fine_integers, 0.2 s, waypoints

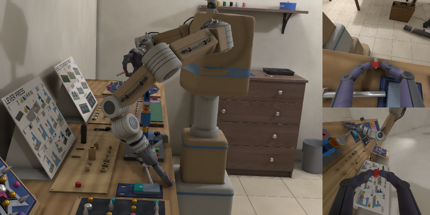R 345 58 301, 29 91 -31, 36 20 91, 11, tips 0 -14 145, 0 14 146. L 177 443 10, -61 -13 -79, -21 98 0, 21, tips 0 19 146, 0 -19 147. Base. Camera 251 1678 562, -3 -97 -24, -100 2 5
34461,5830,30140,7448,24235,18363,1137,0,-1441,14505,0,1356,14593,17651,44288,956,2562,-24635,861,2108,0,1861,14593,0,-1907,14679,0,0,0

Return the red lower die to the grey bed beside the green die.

34461,5835,30146,7469,24239,18363,28,0,473,13563,0,-1569,12959,17606,44301,913,2565,-24635,854,549,0,962,14241,0,-417,14067,4,6,2
